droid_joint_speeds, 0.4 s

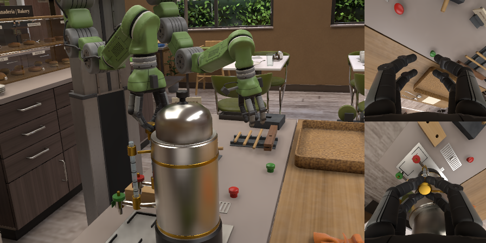R joints 12 4 61 51 117 152 30, 552 -294 1042, 3 1 -100, 26 97 1, 0, tips 20 -9 145, 18 8 145, -18 7 145, -18 -9 146. L joints -14 23 15 72 119 136 105, 591 116 959, 10 14 -98, -82 57 0, 34, tips 19 25 147, 18 -25 146, -18 -25 147, -18 25 147. Torso joints 813. Base. Camera 1271 -882 1331, -68 67 -29, 71 70 -5

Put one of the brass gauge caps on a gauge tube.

[0.00, -0.01, 0.01, 0.00, 0.01, -0.01, 2.01, 1.00, 0.000, 0.000, 0.000, 0.000, 0.000, 0.000, 0.000, 0.000, 0.000, 0.000, 0.000, 0.000, 0.00, 0.00, 0.00, 0.00, 0.00, 0.00, 0.00, 0.73, 0.000, 0.000, 0.000, 0.000, 0.000, 0.000, 0.000, 0.000, 0.000, 0.000, 0.000, 0.000, 0.000, 0.000, 0.000, 0.000]
